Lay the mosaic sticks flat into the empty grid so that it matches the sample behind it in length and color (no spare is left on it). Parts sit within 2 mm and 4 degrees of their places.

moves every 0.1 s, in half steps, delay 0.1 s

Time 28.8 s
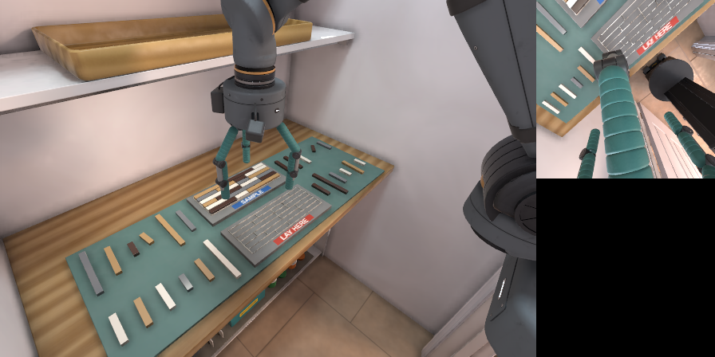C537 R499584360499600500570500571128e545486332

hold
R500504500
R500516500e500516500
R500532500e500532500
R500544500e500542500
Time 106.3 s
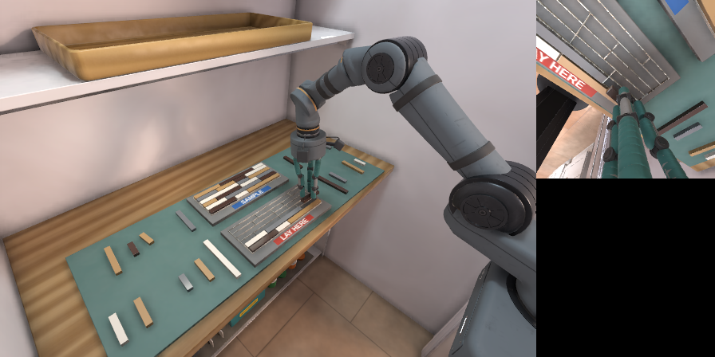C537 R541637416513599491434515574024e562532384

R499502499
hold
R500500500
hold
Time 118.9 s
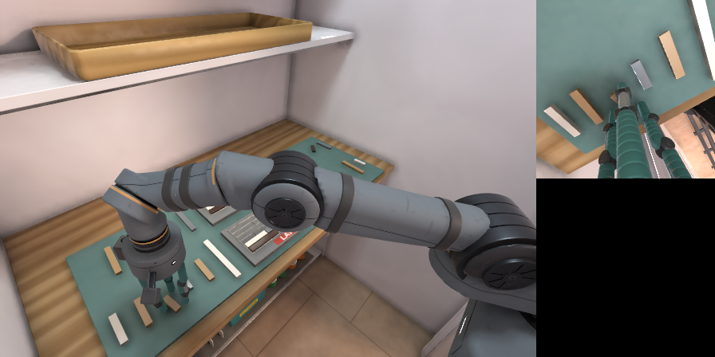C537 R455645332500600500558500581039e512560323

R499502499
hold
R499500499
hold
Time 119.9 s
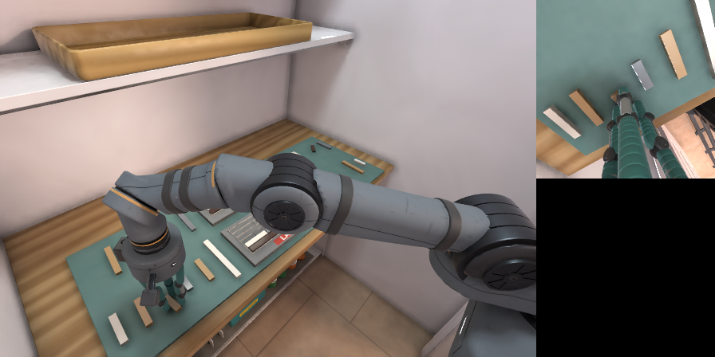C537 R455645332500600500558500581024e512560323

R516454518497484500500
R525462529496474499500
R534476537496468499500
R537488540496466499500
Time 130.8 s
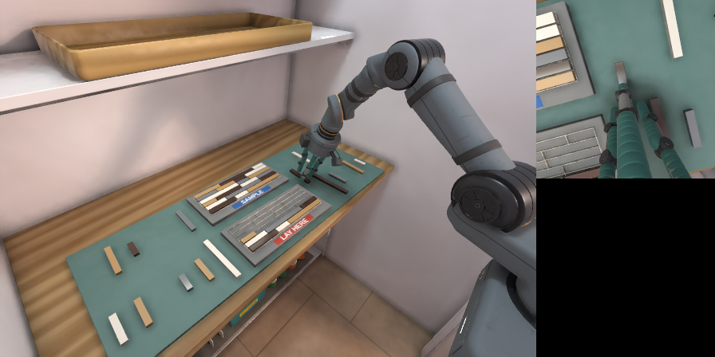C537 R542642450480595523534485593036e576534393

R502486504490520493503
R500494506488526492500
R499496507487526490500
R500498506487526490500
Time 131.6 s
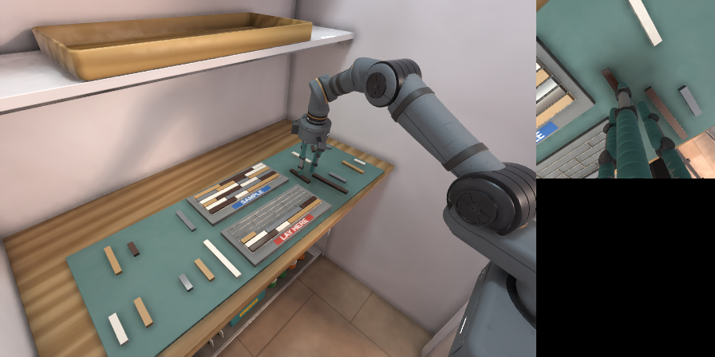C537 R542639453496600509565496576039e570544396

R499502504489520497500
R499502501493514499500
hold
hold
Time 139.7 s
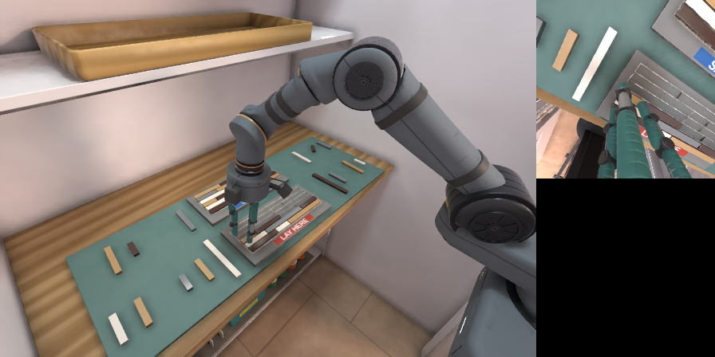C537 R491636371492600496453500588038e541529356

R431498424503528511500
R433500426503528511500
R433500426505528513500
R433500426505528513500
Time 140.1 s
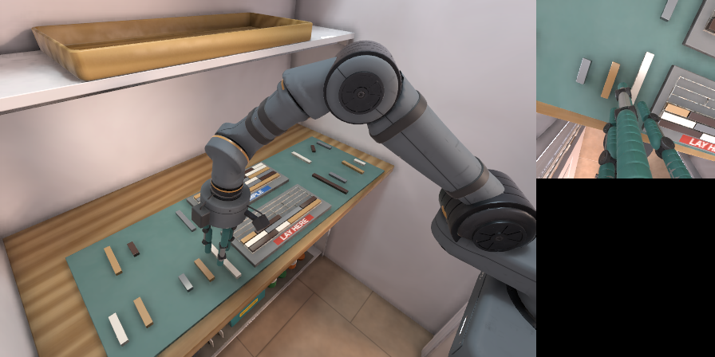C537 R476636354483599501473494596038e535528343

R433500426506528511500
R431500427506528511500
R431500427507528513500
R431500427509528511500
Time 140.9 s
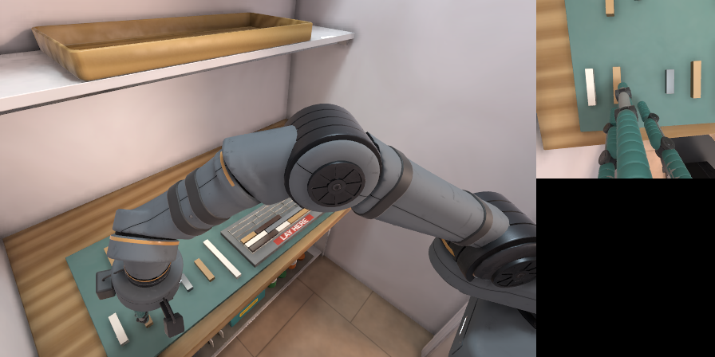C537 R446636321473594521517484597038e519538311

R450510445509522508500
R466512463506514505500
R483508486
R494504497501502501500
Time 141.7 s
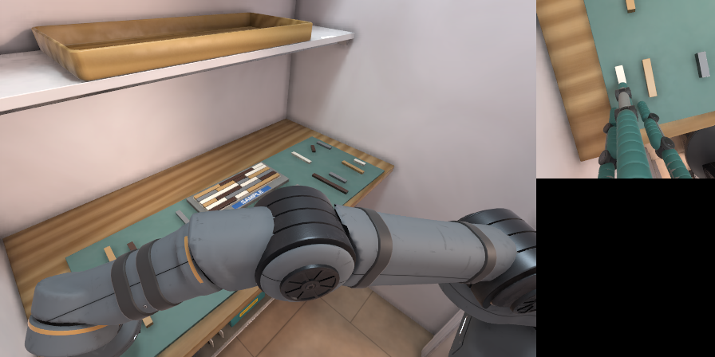C537 R436638310472591530532480593038e512553295

R482530513
R486530509
R494520503
R497510500
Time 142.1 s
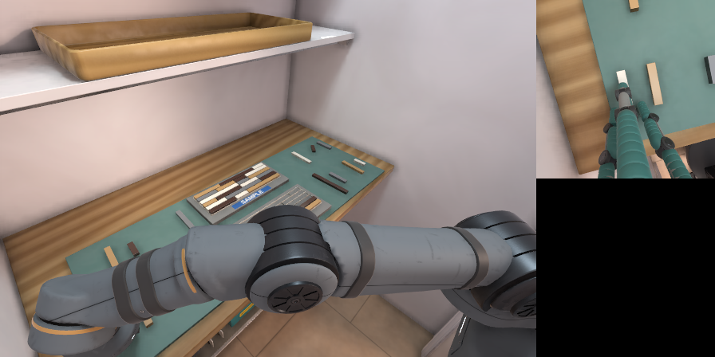C537 R433644312473592530532480593038e510560296

R500508500500500503490
R501506499
R501502499500498500477
R503502497
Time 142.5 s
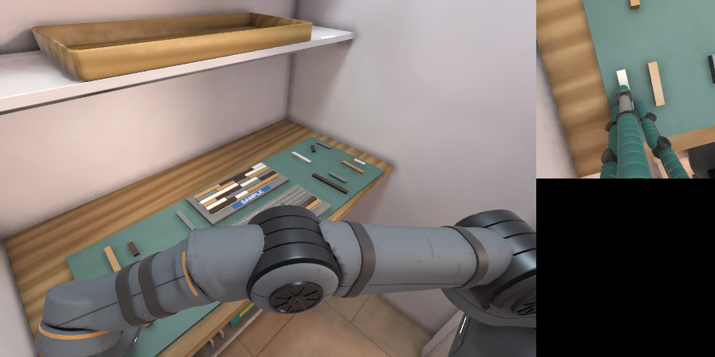C537 R433645312472591530532480593026e510560296

R503502497
R503502497
hold
R501502499500500500494
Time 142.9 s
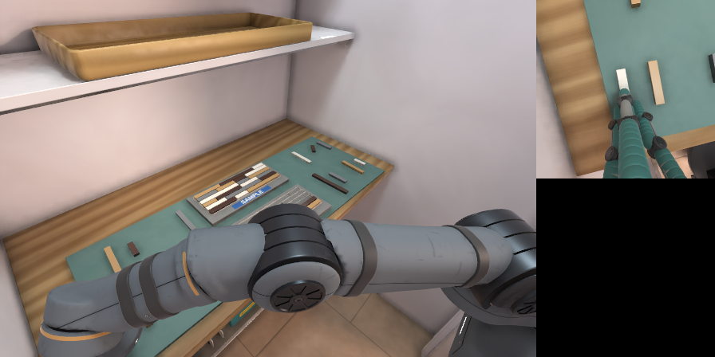C537 R434645312471591529531480593019e510560296

hold
hold
R507498498500492500500
R515496495500482500500
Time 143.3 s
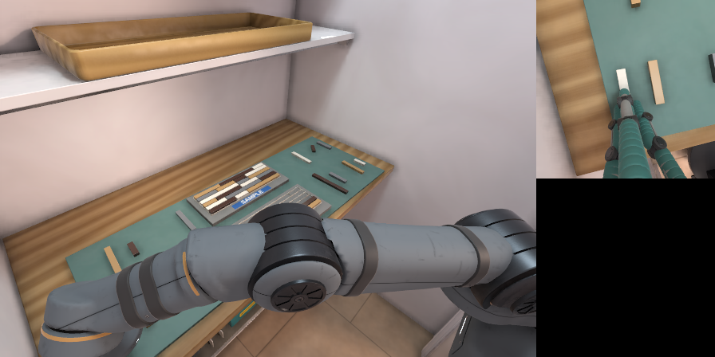C537 R434645311471591529531480593019e510559296

R522496494500474500500
R528496494499468499500
R532498492499464499500
R531500493499462499500
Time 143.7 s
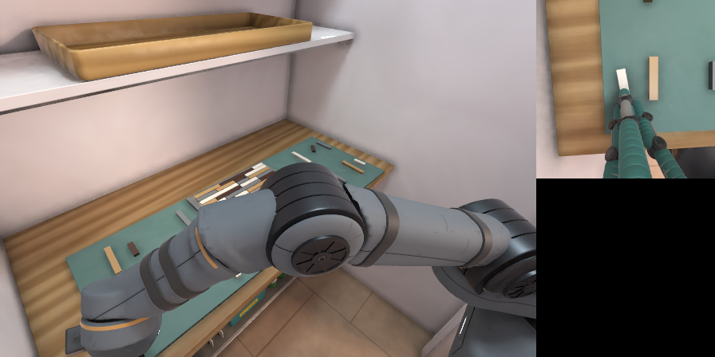C537 R439645310465591523510479597019e514549299

R525500499499464499500
R519500507499464499500
R516500509499464499500
R516500509500464497500
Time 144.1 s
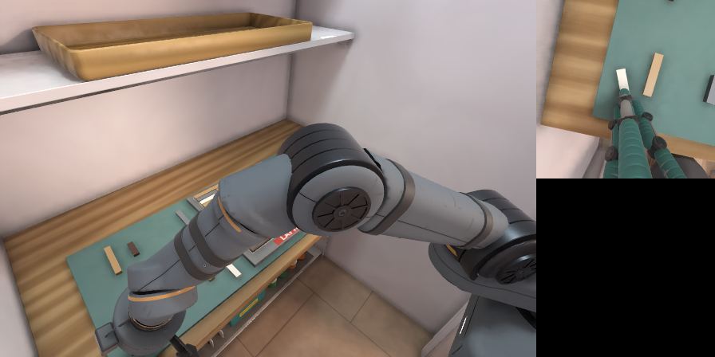C537 R445645310460591512482480596019e518541306

R517500508500462500500
R519502507500462500500
R517500508499464499500
R517500508499464499500
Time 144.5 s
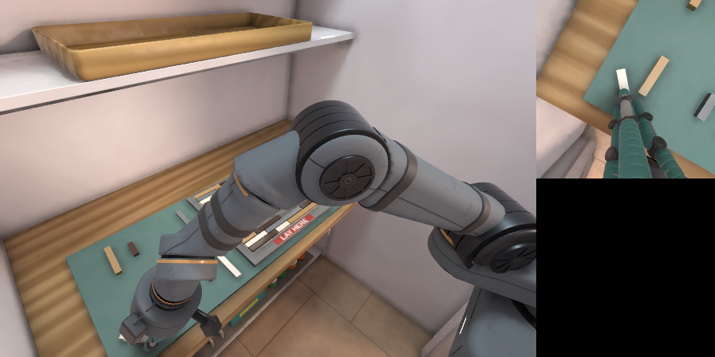C537 R448645312458591501456479587019e521538313

R516500507497462500500
R516500507497462500500
R517500508499462499500
R520500511499462499500
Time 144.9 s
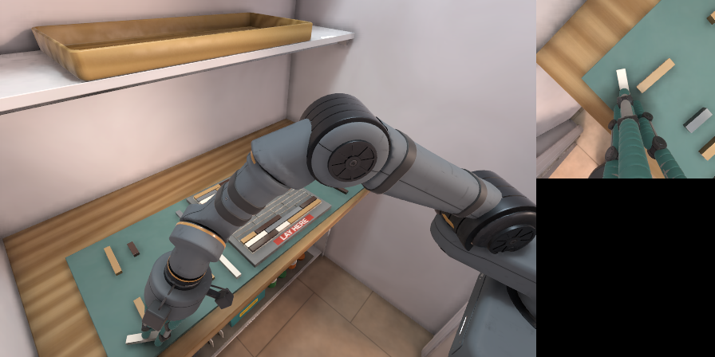C537 R452645314460591490434479572019e525539322

R533500523497466500500
R545500537497468500500
R545502540497474500500
R532504530499480499517
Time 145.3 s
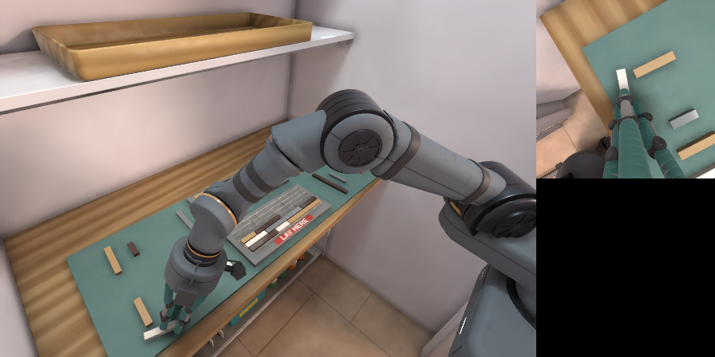C537 R460645320464591480418479553019e532541333

R515502514
R500500500
R497498497
hold
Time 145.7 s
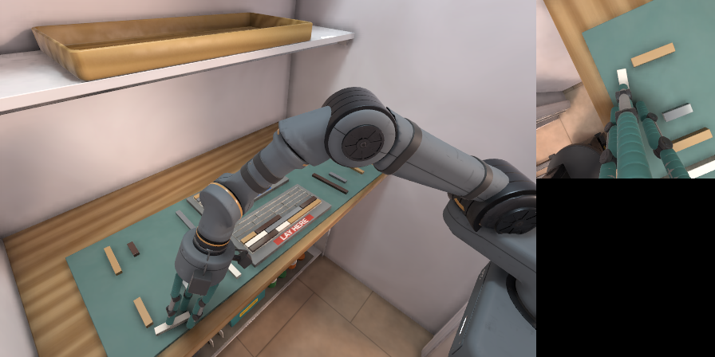C537 R463645322465591478414479547036e534542337

R499488501
R500476500
R499474499501504496500
R494478500505512491500
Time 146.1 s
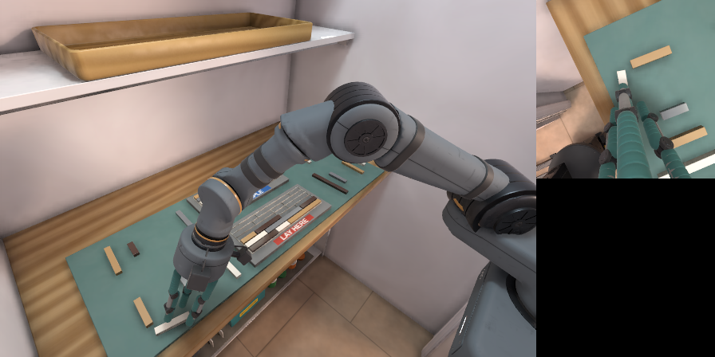C537 R462642323466591478415479548036e535540337

R487486499508520486503
R486492498509526481500
R486498498511528480500
R487500499512528478500
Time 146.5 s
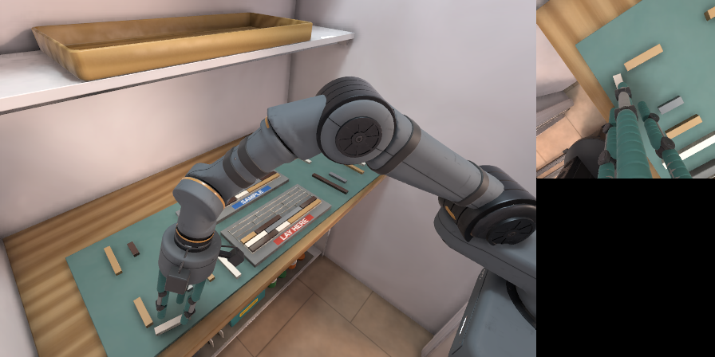C537 R460639322474596487421486560039e530537332

R486500500511528477500
R486502500508528477500
R487502499506528479500
R489502497505526480500
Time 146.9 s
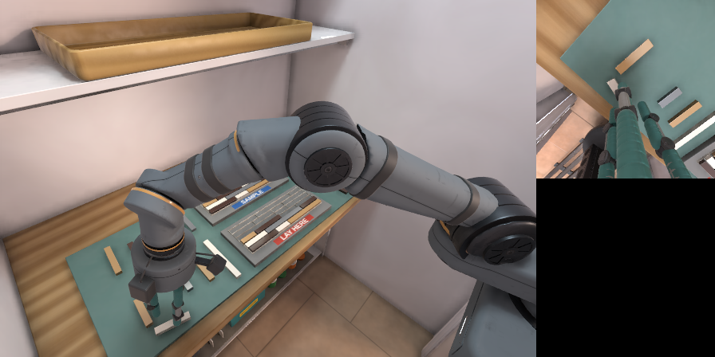C537 R457639322489599497434495575039e521542324

R490502496504522484500
R493504499503514489500
R497502500
R500502500501502499500
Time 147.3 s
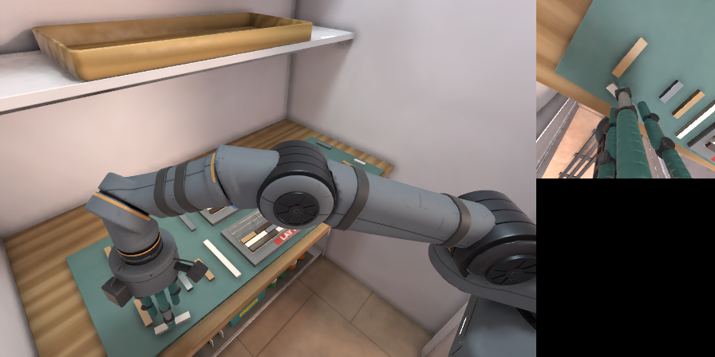C537 R455639322500600500445500583039e513553318

R500500500
hold
hold
R506520500499506501500
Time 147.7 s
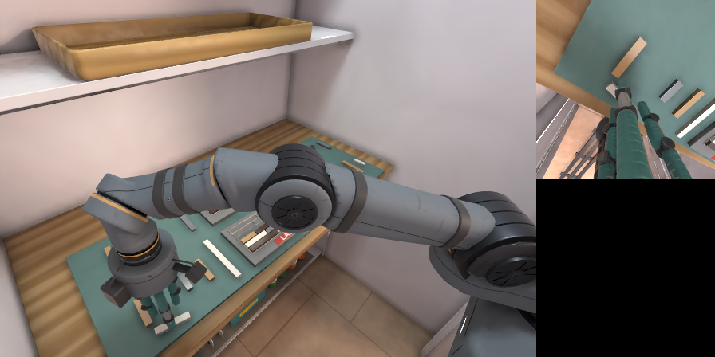C537 R455639322500600500445500584039e513554318

R513538498499510501500
R508532500
R501518499500502500480
R501508499
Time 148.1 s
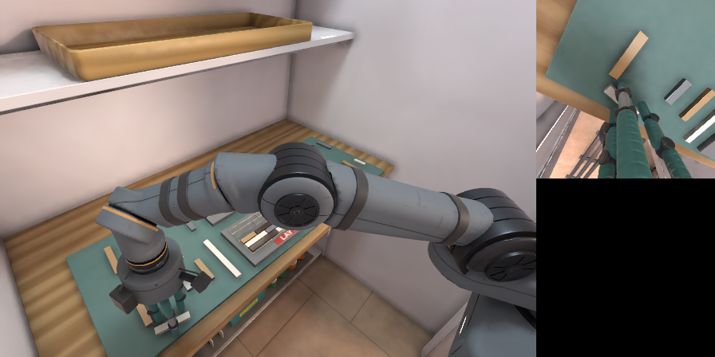C537 R457645321500600500449500586039e513554319

R501502499
hold
hold
hold
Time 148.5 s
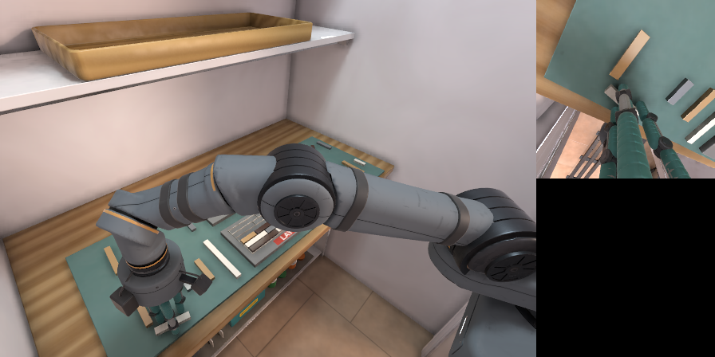C537 R457646321500600500449500586030e513554319

hold
hold
hold
R501492501
R504478504
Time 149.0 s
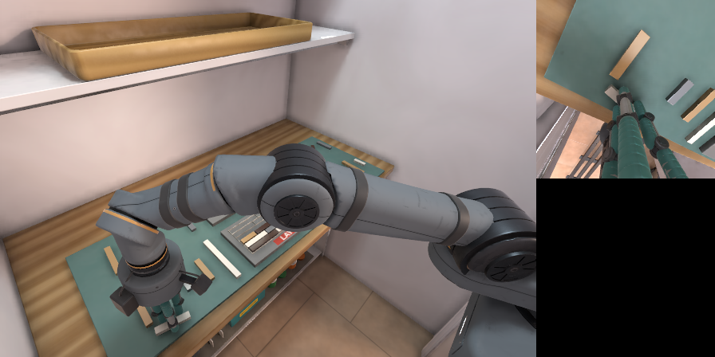C537 R457646321500600500449500586024e513554319

R515462519500498500500
R528452537499496499500
R548460559496496496500
R562476577496494496500
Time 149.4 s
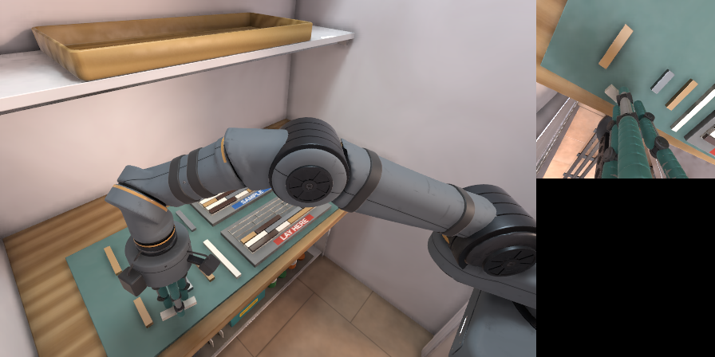C537 R462637327500600499447500585024e516547322

R566488584496494496500
R568494586497494494500
R569496584497494494500
R566498584497492494500
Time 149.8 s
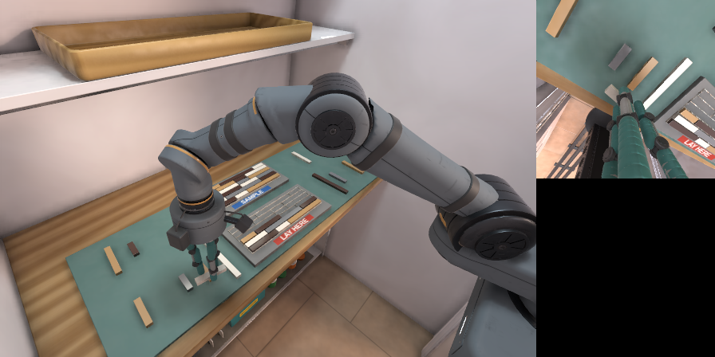C537 R476635346502600497444504582024e525537336

R566498584497492494500
R568500586498494496500
R566500584498494496500
R568502586497494494500
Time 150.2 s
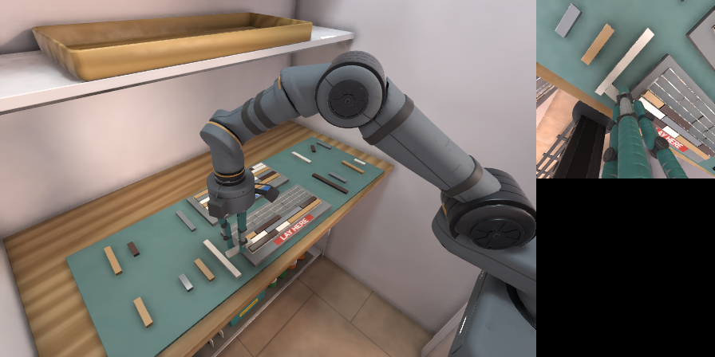C537 R491635365505600495439507579024e534533349

R566502584497494494500
R566502584497494497500
R568502586497494497500
R569504587498494496500
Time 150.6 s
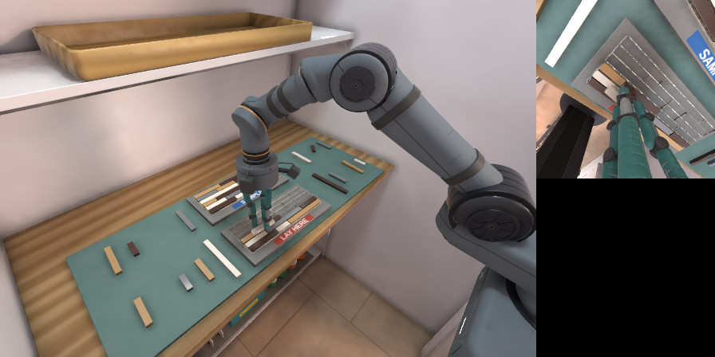C537 R506635384508599493436511576024e542532361

R568506586498494496500
R562510580498494496500
R550514564498494496500
R534516543500496497500
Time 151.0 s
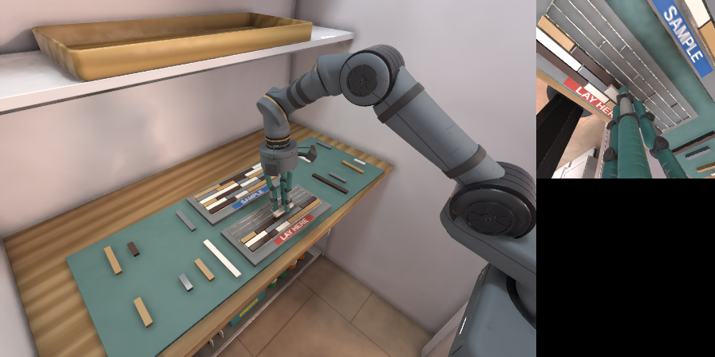C537 R520637402512599491432514572024e549534374

R516512521
hold
hold
hold
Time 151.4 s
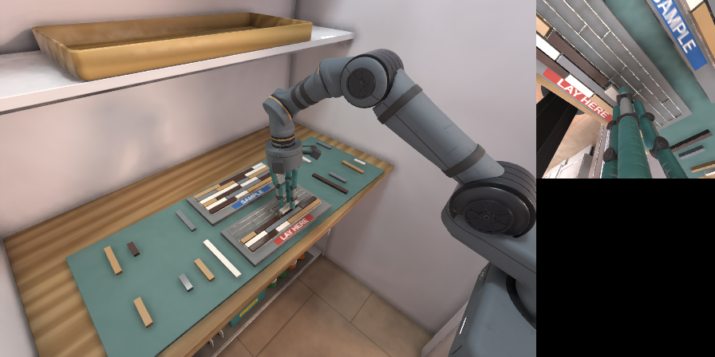C537 R523639406513599492432515572024e551537378

R501506499
R504510498
R504512498
R501512496
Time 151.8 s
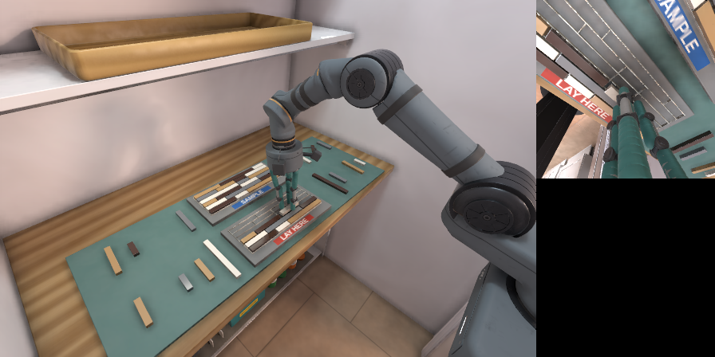C537 R524640406513599492432515572024e551537378

R497508494
R493504493499500501500
R496502496496500504500
R497502500495500506500
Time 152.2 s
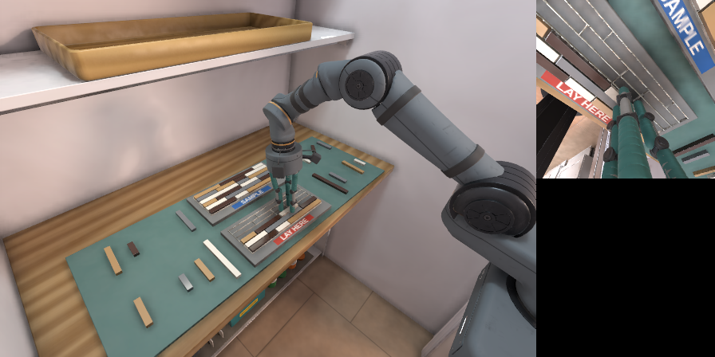C537 R523642405512599491432515571024e551538378

R494502503
R493502504500500503500
R499500501507500507500
R500500500512500514500
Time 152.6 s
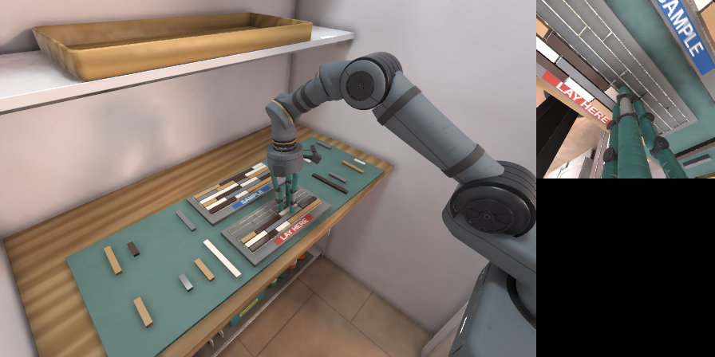C537 R523642405510599490431514571024e552538379

R500498500
hold
R499502501500500500500
hold
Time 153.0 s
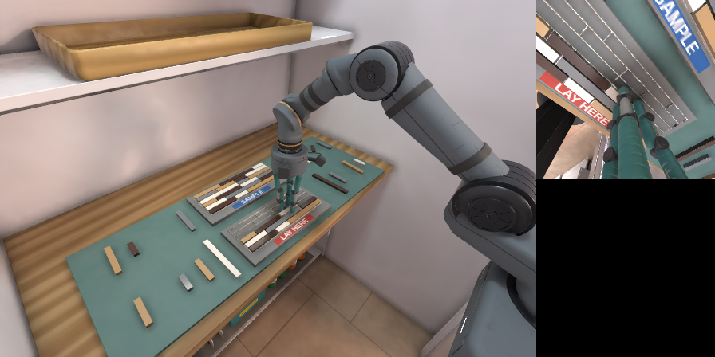C537 R524642405505600494431508572024e555533378

hold
R499500501500500500511
hold
hold
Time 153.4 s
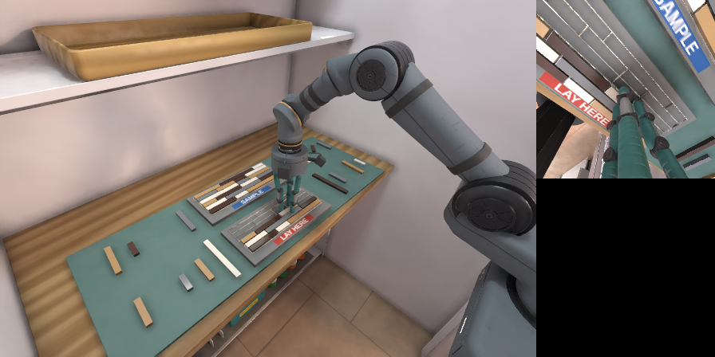C537 R523642405504600494431507572027e555533377

R501502499
R501500499
R500492500
R500484500
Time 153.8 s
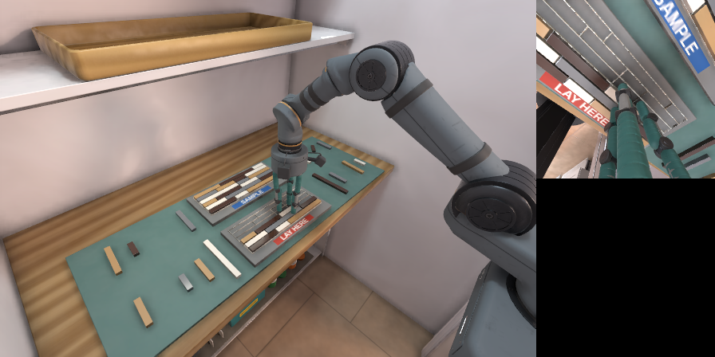C537 R523642405504600494431507572035e555533377

R500486500
hold
hold
hold
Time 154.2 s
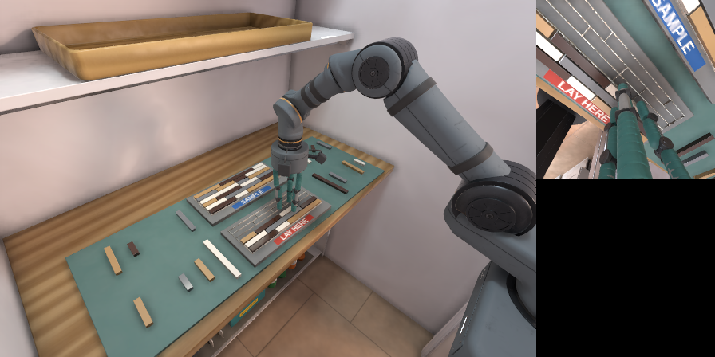C537 R523639405504600494431507572035e555532377

R510492510500508500503
R520484519501516501500
R532486530501526501500
R538492539500534500500
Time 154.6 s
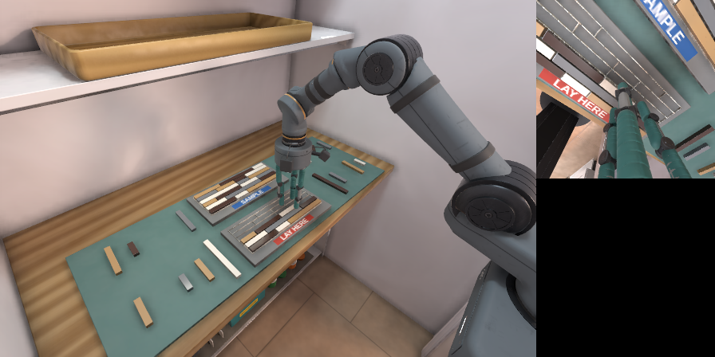C537 R526637408503600495437506577038e557531378

R541496541500536500500
R541498541503536500500
R544498541503536500500
R544500541501536501500
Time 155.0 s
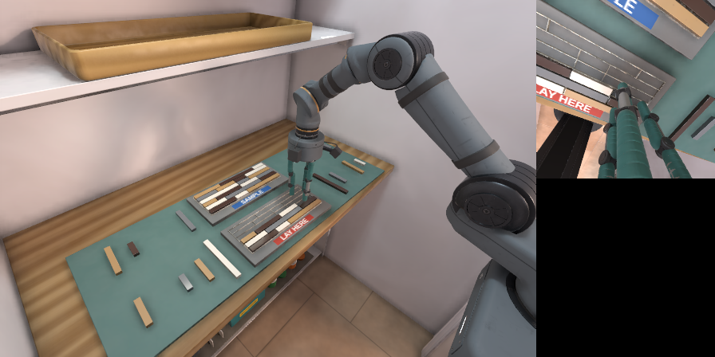C537 R535636417501600495461505592038e564530382

R542502543500538500500
R541500541501536499500
R541500541503536500500
R542500543503536500500
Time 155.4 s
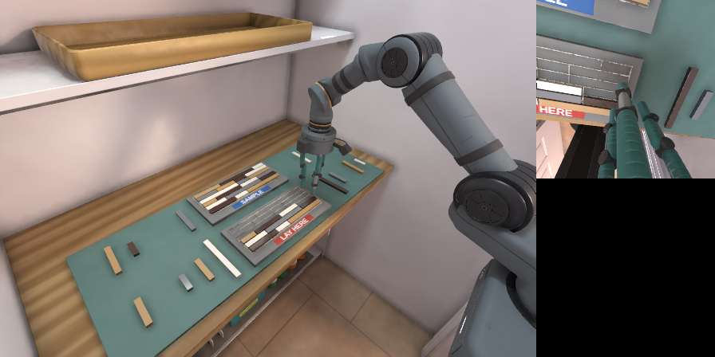C537 R545637426500600496488504599038e570531388

R542500543501536499500
R541500541501536499500
R541502541503536500500
R544500541503538500500
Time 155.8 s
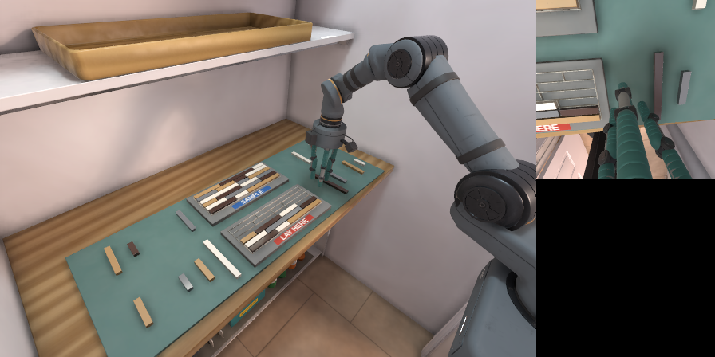C537 R554637436499600497516503599038e576532392

R544500541501536499500
R541502541501536499500
R542504543503536500500
R542504543503536500500
